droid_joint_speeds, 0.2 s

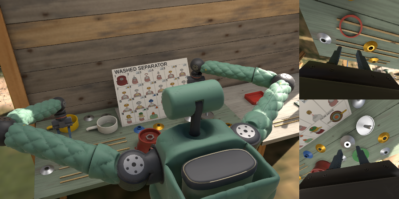R joints 98 61 -95 107 -86 90 -118, 750 -365 230, 0 0 -100, -29 -96 0, 42. L joints 116 60 -134 97 112 -87 28, 702 493 129, -37 -1 -93, 0 -100 1, 46. Torso joints 628. Base. Camera -657 407 1199, 80 -26 -54, -32 -95 -2

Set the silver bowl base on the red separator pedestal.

[-0.11, 0.23, -0.09, -0.13, -0.13, -0.10, -0.16, 0.62, -0.47, -0.13, 0.18, -0.29, -0.04, 0.00, -0.09, 0.58, 0.002, 0.000, 0.000, 0.00]
